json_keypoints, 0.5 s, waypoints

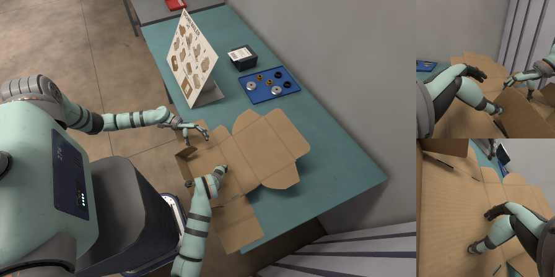R 449 -31 794, 8 -7 -99, 75 66 1, 71, tips 13 -3 104, 18 81 105, 3 81 105. L 424 135 848, 6 -92 -39, -93 9 -35, 69, tips 13 1 104, 18 -80 105, 4 -80 105. Base. Camera 323 -265 1589, 17 47 -87, 92 -39 -3
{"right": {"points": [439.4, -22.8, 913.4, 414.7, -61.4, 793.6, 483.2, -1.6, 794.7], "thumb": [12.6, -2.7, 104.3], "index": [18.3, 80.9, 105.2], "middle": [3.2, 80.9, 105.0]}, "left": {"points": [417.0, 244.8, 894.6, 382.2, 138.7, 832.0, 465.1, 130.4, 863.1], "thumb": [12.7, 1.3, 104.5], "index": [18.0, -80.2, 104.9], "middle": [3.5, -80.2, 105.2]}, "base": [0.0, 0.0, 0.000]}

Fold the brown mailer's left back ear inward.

{"right": {"points": [438.6, -23.3, 907.2, 419.5, -56.6, 787.3, 476.9, -6.9, 788.4], "thumb": [17.0, 3.8, 105.3], "index": [18.2, 79.0, 105.6], "middle": [3.3, 80.5, 105.1]}, "left": {"points": [412.1, 322.9, 893.6, 380.1, 213.8, 834.7, 466.8, 212.9, 857.4], "thumb": [12.5, 1.4, 104.5], "index": [18.0, -80.7, 105.4], "middle": [3.5, -80.4, 105.2]}, "base": [0.0, -0.3, 0.000]}
